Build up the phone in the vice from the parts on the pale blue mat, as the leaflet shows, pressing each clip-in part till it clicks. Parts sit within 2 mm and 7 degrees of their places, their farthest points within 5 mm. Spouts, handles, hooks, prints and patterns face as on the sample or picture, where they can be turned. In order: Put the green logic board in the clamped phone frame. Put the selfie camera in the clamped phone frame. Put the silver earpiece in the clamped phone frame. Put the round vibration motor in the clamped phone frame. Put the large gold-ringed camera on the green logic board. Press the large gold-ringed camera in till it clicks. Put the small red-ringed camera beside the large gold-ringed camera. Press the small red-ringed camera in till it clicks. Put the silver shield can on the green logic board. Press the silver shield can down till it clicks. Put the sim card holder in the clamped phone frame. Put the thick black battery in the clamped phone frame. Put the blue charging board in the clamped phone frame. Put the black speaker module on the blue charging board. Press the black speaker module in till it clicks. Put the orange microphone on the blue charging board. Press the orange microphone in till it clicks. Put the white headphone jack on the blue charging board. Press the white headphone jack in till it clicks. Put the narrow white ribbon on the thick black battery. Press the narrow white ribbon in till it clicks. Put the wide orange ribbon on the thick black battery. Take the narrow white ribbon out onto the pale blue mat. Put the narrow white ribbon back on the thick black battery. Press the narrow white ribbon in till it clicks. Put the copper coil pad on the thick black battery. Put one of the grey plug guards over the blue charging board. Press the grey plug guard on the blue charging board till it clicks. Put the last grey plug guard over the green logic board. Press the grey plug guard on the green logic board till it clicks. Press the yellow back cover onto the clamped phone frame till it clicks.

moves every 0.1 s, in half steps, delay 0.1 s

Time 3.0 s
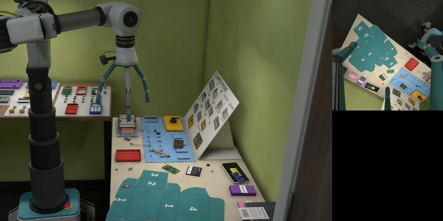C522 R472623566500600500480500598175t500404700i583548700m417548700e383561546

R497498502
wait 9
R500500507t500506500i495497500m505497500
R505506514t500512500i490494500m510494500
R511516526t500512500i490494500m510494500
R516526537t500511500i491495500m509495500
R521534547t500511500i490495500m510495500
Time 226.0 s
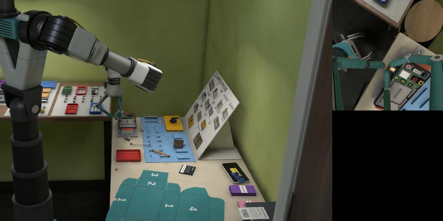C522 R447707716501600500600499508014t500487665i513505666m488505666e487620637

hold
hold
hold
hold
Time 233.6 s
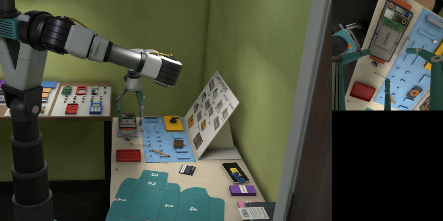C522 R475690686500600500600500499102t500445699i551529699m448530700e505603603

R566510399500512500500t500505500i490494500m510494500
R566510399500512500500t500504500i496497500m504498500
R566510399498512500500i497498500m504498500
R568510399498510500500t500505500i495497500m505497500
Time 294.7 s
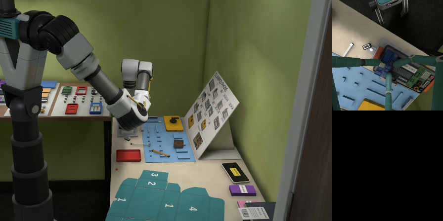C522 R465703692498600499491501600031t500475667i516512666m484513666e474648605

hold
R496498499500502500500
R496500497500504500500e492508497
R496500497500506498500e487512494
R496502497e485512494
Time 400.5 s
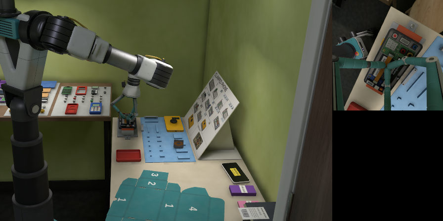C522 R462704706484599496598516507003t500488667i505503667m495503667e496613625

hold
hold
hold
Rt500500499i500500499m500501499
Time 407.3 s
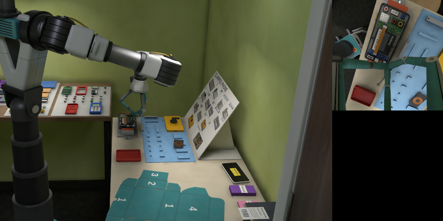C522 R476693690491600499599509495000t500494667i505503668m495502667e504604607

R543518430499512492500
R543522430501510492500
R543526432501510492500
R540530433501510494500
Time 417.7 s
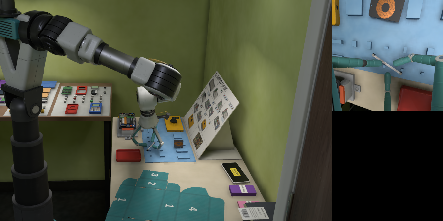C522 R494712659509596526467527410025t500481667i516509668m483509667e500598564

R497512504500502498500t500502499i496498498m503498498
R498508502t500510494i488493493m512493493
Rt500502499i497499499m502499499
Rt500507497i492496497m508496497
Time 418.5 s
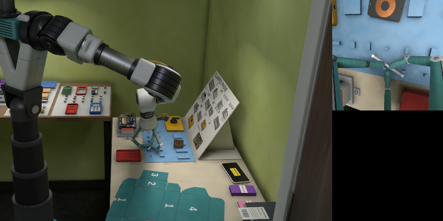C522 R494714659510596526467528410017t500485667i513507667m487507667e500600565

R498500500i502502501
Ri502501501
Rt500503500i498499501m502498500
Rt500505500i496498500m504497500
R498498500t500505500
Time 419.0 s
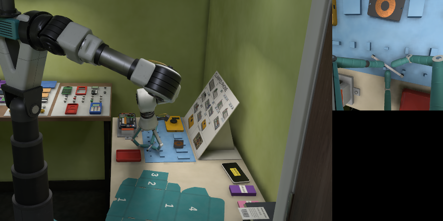C522 R494714659510596526467527410015t500486667i513507667m488507667e500600565

Rt500505500i496498500m504498500
Rt500505500i496498500m504498500
Rt500504500i496498500m504497500
Rt500504500i496498500m504497500
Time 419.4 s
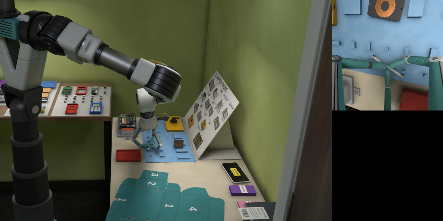C522 R494714659510596526467528410004t500493667i508505667m493505668e500600565

Rt500505500i500500501m500499500
R498498500t500501499i497499498m503498498
R498490500
R496478499t500502499i496498498m504497498
R495454503500494500500
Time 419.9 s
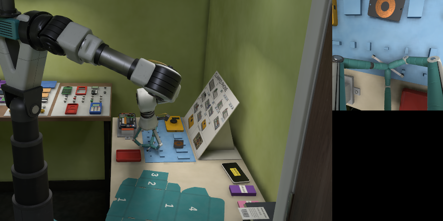C522 R494713659510596526467527410001t500495667i507504667m493504667e500599564

R490438511498488500500
R476434537498482502500e508486513
R457442568498478502500t500501499e514504543
R441458594498474502500e514530571
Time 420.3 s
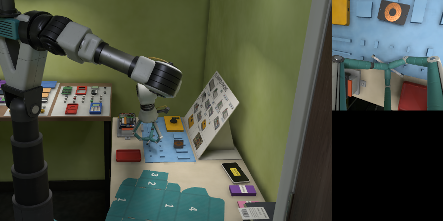C522 R491703663507596526473527407001t500495667i507504668m493504668e502597567

R433472607498472500500
R431480611498472500500
R431484611498472500500
R433486609498472500500
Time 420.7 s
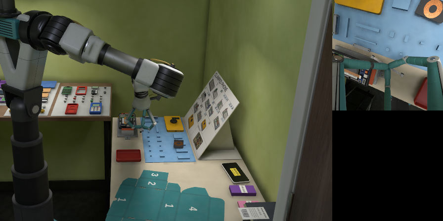C522 R480699682503597525490525404000t500495667i507504668m493504668e503606585

R436490606498474500500
R444502591498478500500
R455516570500482500500
R472524540500488498500
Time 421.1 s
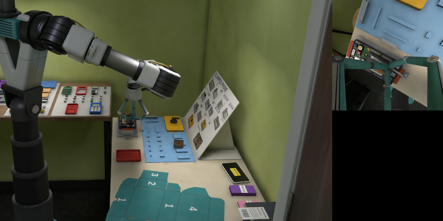C522 R469698700499597524505524403000t500495667i507504668m493504668e501613603

R485524518
R493516503
hold
hold
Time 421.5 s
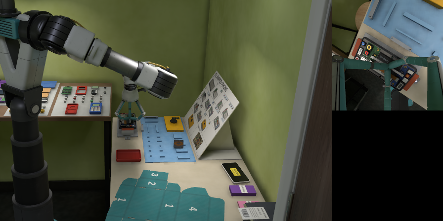C522 R466702704498597524509524403000t500495667i507504668m493504668e500615605

hold
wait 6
R498500502
R496502501498502498500
R496502501
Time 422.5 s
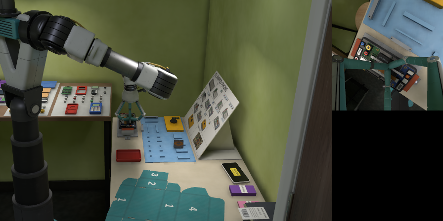C522 R467703704499597524508524403000t500495667i507504668m493504668e500615606

R496500501498502498500
hold
hold
R498500500
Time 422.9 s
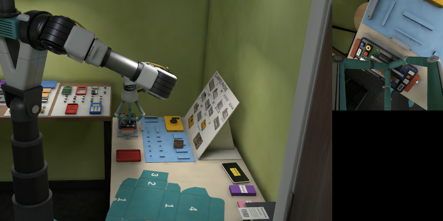C522 R467703704500597523508523403000t500495667i507504668m493504668e499615607

R498502500
hold
hold
R496500499
hold
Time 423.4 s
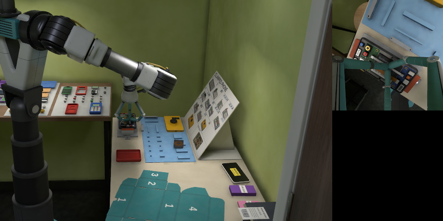C522 R467704704500597523508523403000t500495667i507504668m493504668e499616607

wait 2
Ri497499498m503498498
Rt500497500i500500499m500500499
Rt500494501i503502500m497502500
Rt500493501i504503500m496503500
R498496500
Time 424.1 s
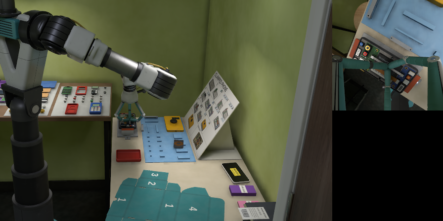C522 R466704704500597523508523403006t500491667i508505667m492505667e499616607

Rm497502500
hold
hold
Rm499500501
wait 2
R498494500
R498490500
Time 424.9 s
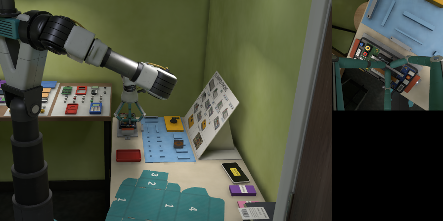C522 R467703704500597523508523403012t500488668i511506668m489506667e499615607

R498488500
R496488499m501500500
R496490499
hold
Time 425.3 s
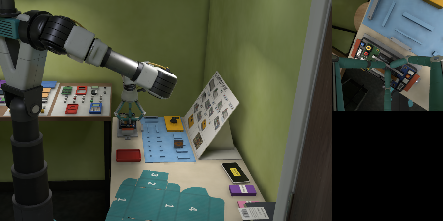C522 R467702704500597523508523403012t500488668i511506668m489506668e500615607

hold
hold
R499498492t500503500i498498500m503498500
R499500482t500505500i496497500m504497500
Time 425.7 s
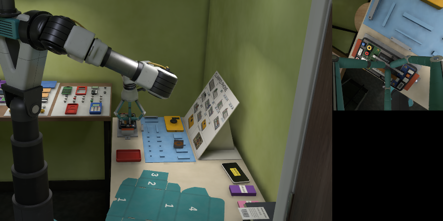C522 R467701704500597523508523403011t500488668i510506668m490506668e500615606

R499500465t500505500i496497500m504497500
R501500454t500505500i495498500m505497500
R503500456t500505500i495498500m505498500
R501500466t500501499i499500499m501499499
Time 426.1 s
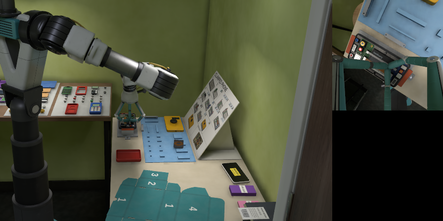C522 R467702697500597523508523403000t500494668i506503668m495503669e501613600

R499508482t500503498i496498497m504497497e504492484
R499516492t500504498i496497497
R498522498
R496524499
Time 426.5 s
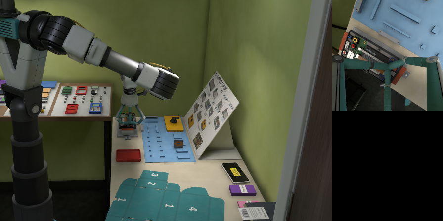C522 R468704695500597523508523403000t500495667i505503667m495503667e501613598

R496526499t500507496i492495496m509495496
R496528499t500516488i481489487m520489487
R498528498t500524481i472484478m529484478
R498524498t500524482i471483478m529483477
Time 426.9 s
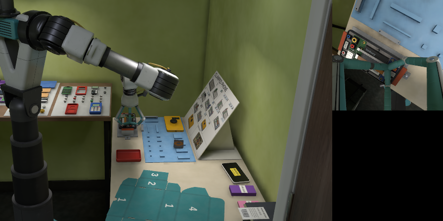C522 R467705695499597523508523403000t500497664i505503664m496502664e501613599

R498516498m529483478
R498504498
R498490498
R498472498
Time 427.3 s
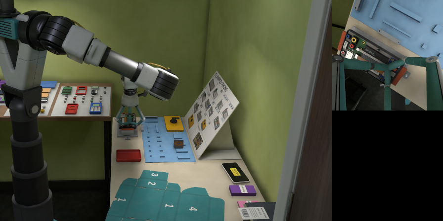C522 R467704695499598522508522403000t500497664i504502665m496502665e501613599

R498446500
R496426499
R496428499
R496442499
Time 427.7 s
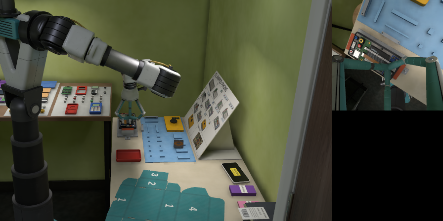C522 R467694695500597523508523403000t500497664i504502665m496502665e503609598

R496464499
hold
Rt500521484i473485480m527485479
Rt500517488i478488485m523488485
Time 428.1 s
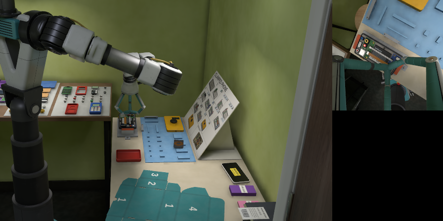C522 R467690695500597523508523403000t500496665i504503666m496502666e503608598

Rt500513491i483491489m518491489
Rt500508495i488494494m512495494
R498504500t500503498i493498498m507498498
R498514500t500499500i499501501m501501501
R496528499m501501500
R496540499
R498546500
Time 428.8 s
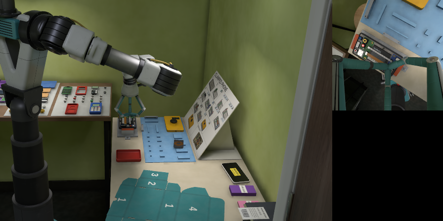C522 R467694695500597523508523403000t500494666i505504667m495504667e502610598

R498546500
R498536500
R496526499m503500499
R496520499
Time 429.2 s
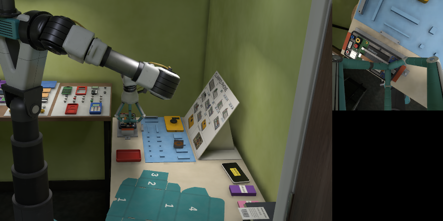C522 R467701695500597523508523403000t500494666i505504667m495504667e501612598

R496520499
R498522500
R498522500t500502499
R498528498
